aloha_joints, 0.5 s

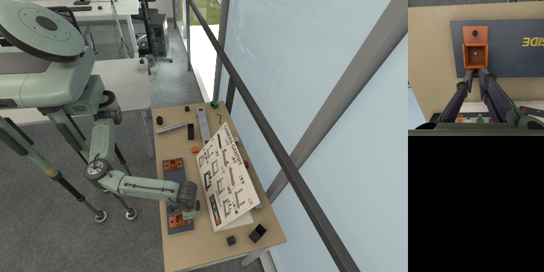R joints 90 92 -84 72 89 -96 -20, 594 -503 42, 0 -1 -100, -4 100 -1, 13. Torso joints 619. Base. Camera 587 -794 939, 12 64 -76, 99 -14 4
[1.566, 1.597, -1.469, 1.256, 1.560, -1.671, -0.348, 0.11, 0.619, 0.000, 0.000, 0.000]

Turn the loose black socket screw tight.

[1.567, 1.592, -1.470, 1.259, 1.555, -1.667, -0.349, 0.11, 0.619, 0.000, 0.000, 0.000]
